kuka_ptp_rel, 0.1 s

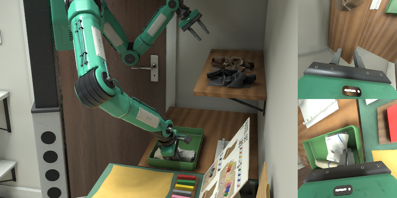R joints 5 61 -56 100 42 -24 69, 414 -342 832, 39 33 -86, -34 -82 -47, 3. L joints 31 9 -20 118 19 -100 -79, 626 119 1234, 63 -24 -74, -70 23 -68, 40. Torso joints 882. Base. Camera 113 -1744 1629, 12 93 -35, 99 -13 -1

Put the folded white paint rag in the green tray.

R: PTP_REL {A1 0.02, A2 -0.08, A3 -0.11, A4 -0.27, A5 0.10, A6 0.21, A7 -0.16}
R: GRIP(4.0)
